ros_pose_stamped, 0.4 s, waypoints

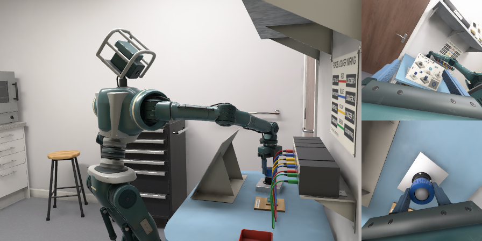R 560 -451 88, 0 0 -100, 98 -22 0, 53. L 407 259 392, 46 -89 -7, -81 -45 36, 110. Base. Camera -671 -1395 528, 59 80 -12, 80 -60 -3
right_pose: {position: {x: 0.5600, y: -0.4515, z: 0.0875}, orientation: {x: -0.781, y: -0.625, z: -0.001, w: 0.000}}
right_gripper: {position: 0.0534}
left_pose: {position: {x: 0.4068, y: 0.2587, z: 0.3919}, orientation: {x: 0.685, y: -0.257, z: 0.507, w: 0.456}}
left_gripper: {position: 0.1100}
base: {forward: 0.0000, left: 0.0000, turn_left: 0.000}

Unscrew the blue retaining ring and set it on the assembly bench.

right_pose: {position: {x: 0.5591, y: -0.4520, z: 0.0915}, orientation: {x: -0.442, y: -0.897, z: 0.000, w: -0.002}}
right_gripper: {position: 0.0437}
left_pose: {position: {x: 0.4058, y: 0.2592, z: 0.3922}, orientation: {x: 0.685, y: -0.257, z: 0.507, w: 0.456}}
